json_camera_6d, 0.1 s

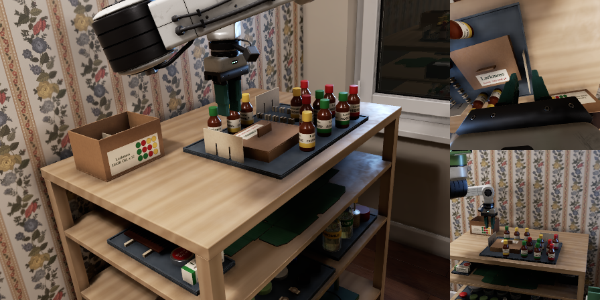R 10 -96 948, 8 92 39, -67 34 -67, 30. Base. Camera 412, -8 -92 -38
{"arm": {"position": [0.010, -0.096, 0.948], "rotation": [0.742, 0.207, -0.638, -0.666, 0.335, -0.666], "gripper": 0.030}, "base": [0.000, 0.000, 0.000]}

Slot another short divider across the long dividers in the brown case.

{"arm": {"position": [0.011, -0.093, 0.950], "rotation": [0.742, 0.206, -0.638, -0.666, 0.337, -0.665], "gripper": 0.030}, "base": [0.000, 0.000, 0.000]}
